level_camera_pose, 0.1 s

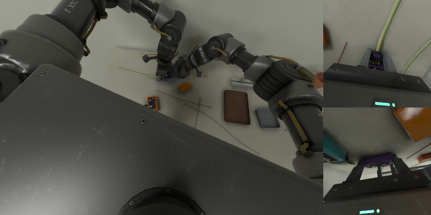R 51 566 425, -65 75 8, -12 0 -99, 79. L -17 569 413, -21 98 1, 9 1 100, 34. Base. Head 25 69. Camera 1383, 0 93 36, 100 0 0
R513642356435575508488500401079 L496642353479598501509501600034 B500500500 E500500

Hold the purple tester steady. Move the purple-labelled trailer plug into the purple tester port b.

R510643356434575508488500401070 L499642353484599501509500600000
